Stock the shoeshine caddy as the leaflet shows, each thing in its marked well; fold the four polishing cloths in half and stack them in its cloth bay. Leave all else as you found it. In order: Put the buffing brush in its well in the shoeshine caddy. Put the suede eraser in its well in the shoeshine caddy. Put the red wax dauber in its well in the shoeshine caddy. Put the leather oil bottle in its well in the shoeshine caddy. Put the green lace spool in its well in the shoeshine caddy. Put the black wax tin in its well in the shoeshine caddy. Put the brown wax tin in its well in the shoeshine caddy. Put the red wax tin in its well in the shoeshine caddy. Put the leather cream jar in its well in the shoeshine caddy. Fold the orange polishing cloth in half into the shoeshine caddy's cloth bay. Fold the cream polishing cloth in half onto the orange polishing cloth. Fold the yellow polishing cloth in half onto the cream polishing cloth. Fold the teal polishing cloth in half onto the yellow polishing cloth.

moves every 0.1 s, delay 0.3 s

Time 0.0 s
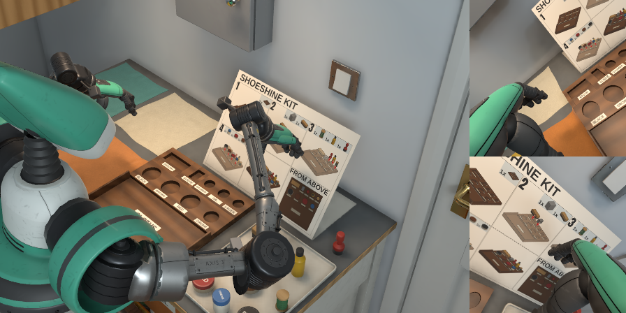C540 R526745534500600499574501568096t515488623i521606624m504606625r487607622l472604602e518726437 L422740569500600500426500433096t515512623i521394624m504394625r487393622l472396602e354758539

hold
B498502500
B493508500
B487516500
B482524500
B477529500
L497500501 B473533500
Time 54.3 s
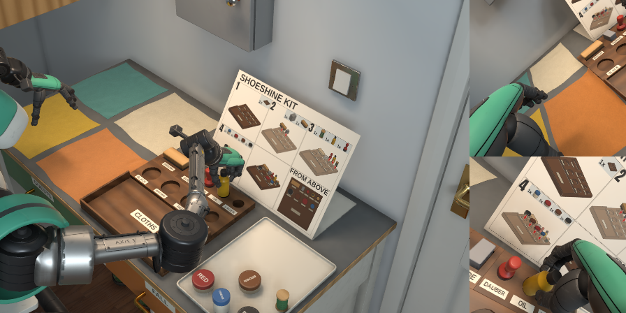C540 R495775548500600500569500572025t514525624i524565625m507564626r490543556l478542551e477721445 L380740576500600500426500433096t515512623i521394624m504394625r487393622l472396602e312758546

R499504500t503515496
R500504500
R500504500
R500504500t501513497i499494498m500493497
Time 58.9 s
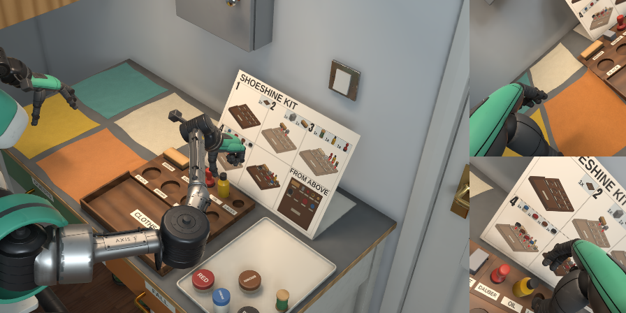C540 R496761546500600500569500572052t515513625i524580625m506581626r490540566l479539560e479716443 L380740576500600500426500433096t515512623i521394624m504394625r487393622l472396602e312758546

R516502460500501500500
R515502461
R515502461
R515502460499501501500
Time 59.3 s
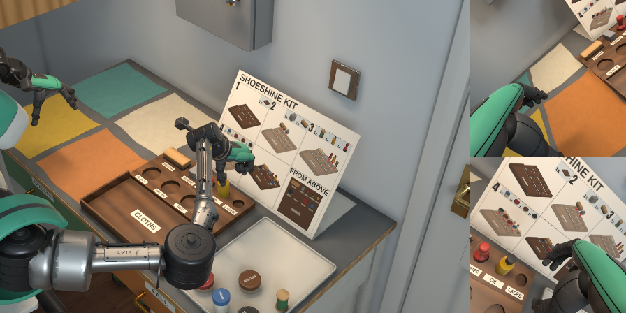C540 R502758531500600500570500572052t515513625i524580625m506581626r490540566l479539560e482714427 L380740576500600500426500433096t515512623i521394624m504394625r487393622l472396602e312758546

R516502460e496494464
R516502460500501500500e494493464
R516502460500501500500e492494465
R515502460
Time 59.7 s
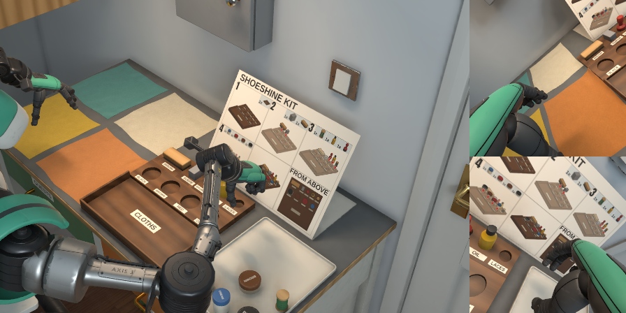C540 R509759514500600500571500571052t515513625i524580625m506581626r490540566l479539560e482714411 L380740576500600500426500433096t515512623i521394624m504394625r487393622l472396602e312758546

R515502460
R515502461500501500500
R516502461
R516502460
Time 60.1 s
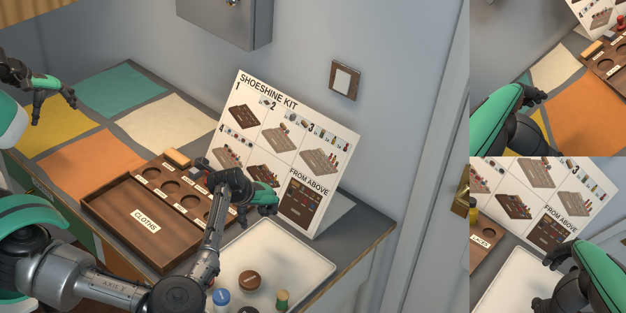C540 R516760497500600500572500570052t515513625i524580625m506581626r490540566l479539560e479711396 L380740576500600500426500433096t515512623i521394624m504394625r487393622l472396602e312758546

R515502460500501501500
R515502460500502500500
R515503461
R514511465
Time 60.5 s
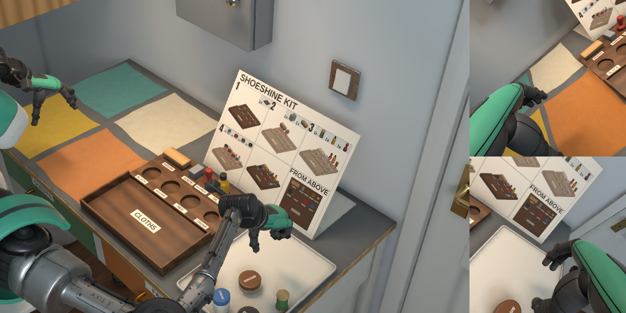C540 R522761479501600500572499569052t515513625i524580625m506581626r490540566l479539560e473709383 L380740576500600500426500433096t515512623i521394624m504394625r487393622l472396602e312758546

R512521470
R508531481
R503538492
R500536499
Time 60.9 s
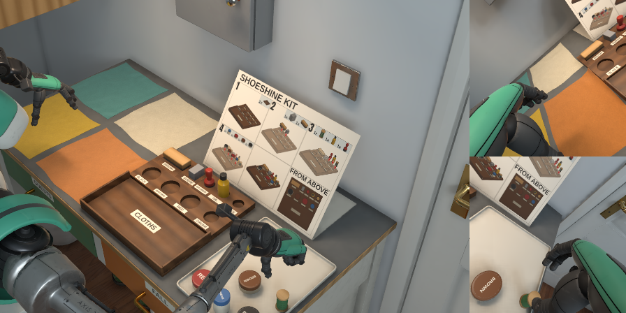C540 R529763463501600501573499568052t515513625i524580625m506581626r490540566l479539560e467706374 L380740576500600500426500433096t515512623i521394624m504394625r487393622l472396602e312758546

R499529501500501500500
R500518501
R500511500
hold
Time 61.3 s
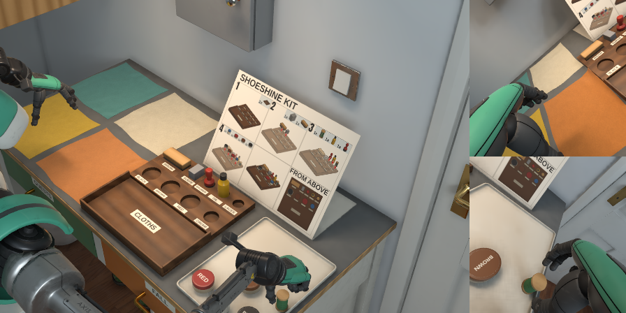C540 R531779458500600500573499568052t515513625i524580625m506581626r490540566l479539560e467708374 L380740576500600500426500433096t515512623i521394624m504394625r487393622l472396602e312758546

R500502500
R500500500
hold
Rt500503500i499498500m500497500
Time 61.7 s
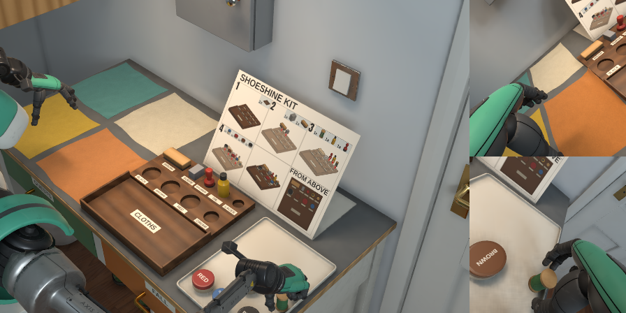C540 R531784458500600500574500567052t515513625i524580625m506581626r490540566l479539560e467709374 L380740576500600500426500433096t515512623i521394624m504394625r487393622l472396602e312758546

Rt500505500i499495500m500494500
Rt500505500i500495500
Rt500505500i500495500m500494500
Rt500504500i500495500m500494500
Rt500504500i500495500m500494500
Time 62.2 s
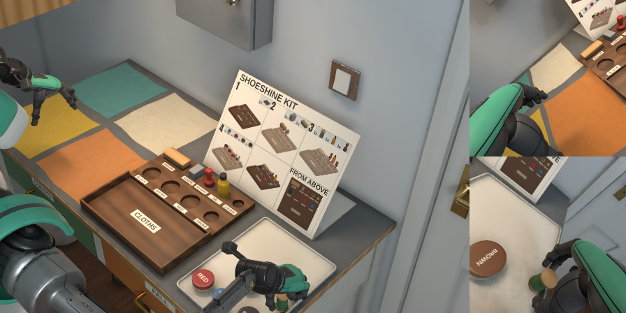C540 R531784458500600500574499567045t515516625i523577625m506577626r490540566l479539560e467709375 L380740576500600500426500433096t515512623i521394624m504394625r487393622l472396602e312758546

Rt500504500i500495500m500494500
Rt500505500i500495500m500494500
Rt500505500i500495500m500494500
Rt500505500i500495500m500494500
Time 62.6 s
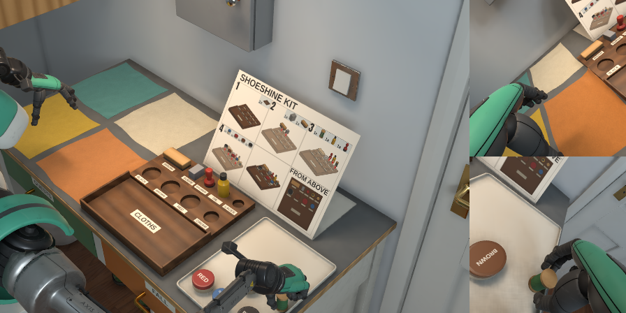C540 R531784458500600500574499567034t515521625i524571625m506569626r490540566l479539560e467709375 L380740576500600500426500433096t515512623i521394624m504394625r487393622l472396602e312758546

Rt500505500i500495500m500494500
Rt500505500i500495500m500494500
Rt500500499i500497500m500499499
Rt500507498i500498499m500496498l500500499
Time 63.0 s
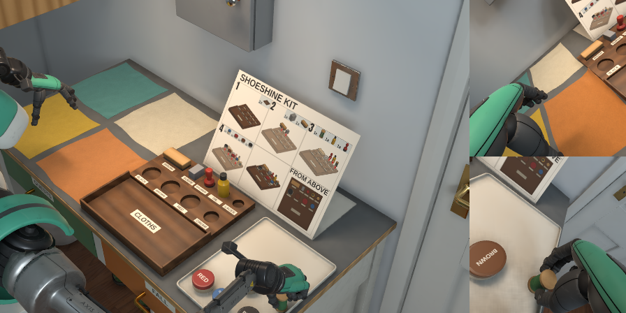C540 R531784458500600500574499567022t515526625i524565625m506563626r490540566l479539560e467709375 L380740576500600500426500433096t515512623i521394624m504394625r487393622l472396602e312758546

Rt501514496i499496498m500494497r500500497l500500497
Rt501519495i499494498m500492497
Rm499492496
Ri499493498m499491496r500500497l501500498
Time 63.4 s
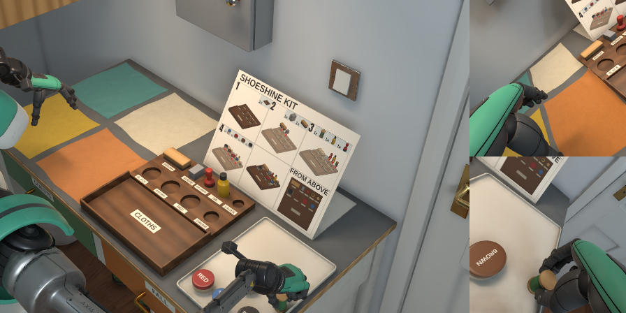C540 R531784458500600500574499567020t515527624i524563625m506561626r490540566l479540559e467709375 L380740576500600500426500433096t515512623i521394624m504394625r487393622l472396602e312758546

Rt501516496i499492498l501501498
Rr499500497l501501498
Rr499500497l500500498
hold
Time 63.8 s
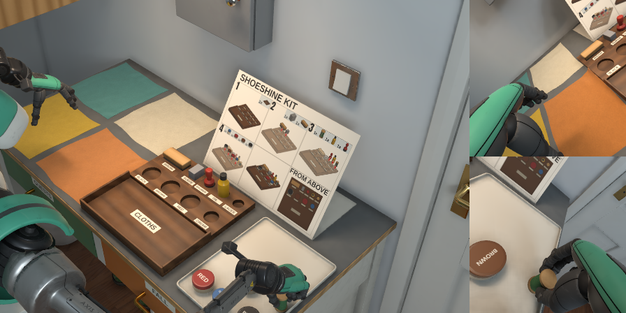C540 R531784458500600500574499567018t516529624i524563625m506561626r491540562l479540556e467709375 L380740576500600500426500433096t515512623i521394624m504394625r487393622l472396602e312758546

R500496500t501516495r500501497l500500498
R500491500
R500481500
R499473501i498492497r500501499l500501498
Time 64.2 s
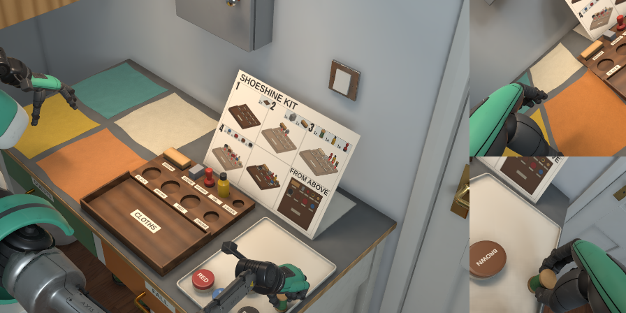C540 R531784458500600500574499567018t516529624i524563626m506561626r490540559l479540554e467709375 L380740576500600500426500433096t515512623i521394624m504394625r487393622l472396602e312758546

R497468507
R495469515
R492479526500499501500m500492497r500501499
R489491535
